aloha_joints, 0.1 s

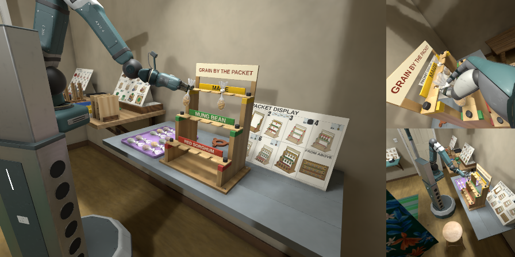R joints 76 10 136 -35 89, 227 -524 350, 76 -57 -29, -63 -75 -19, 8, tips 15 29 124, 16 60 125, 7 44 63. Torso joints 599. Base. Camera -580 -690 446, 93 16 -33, 18 -98 4
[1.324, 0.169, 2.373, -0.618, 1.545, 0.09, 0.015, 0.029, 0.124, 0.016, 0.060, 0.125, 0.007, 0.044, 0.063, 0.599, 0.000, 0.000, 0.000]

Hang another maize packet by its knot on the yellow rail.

[1.325, 0.294, 2.346, -0.893, 1.491, 0.00, 0.016, 0.038, 0.122, 0.016, 0.051, 0.123, 0.007, 0.044, 0.063, 0.599, 0.000, 0.000, 0.000]
